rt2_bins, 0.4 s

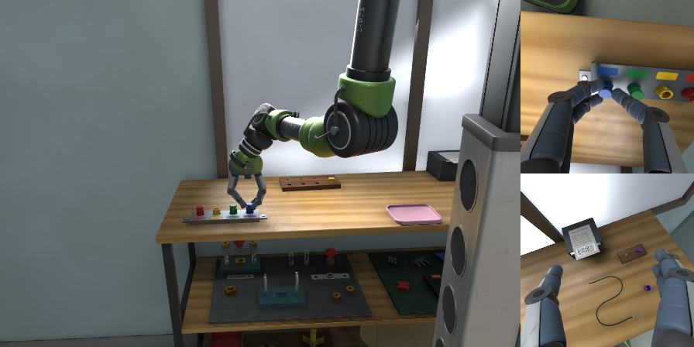R 606 -174 203, 71 -6 -71, -9 -100 0, 126, tips 0 -75 146, 12 74 147, -12 74 147. L 374 517 44, 3 -2 -100, -20 98 -2, 10, tips 0 15 145, 12 -13 147, -12 -13 147. Base. Camera -615 285 494, 92 18 -34, 18 -98 -3

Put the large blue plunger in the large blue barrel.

0 128 128 128 128 128 128 0 128 128 128 128 128 128 128 128 128 128 128 128 128 128 128 239 128 128 128 128 127 128 128 128 128 128 128 128
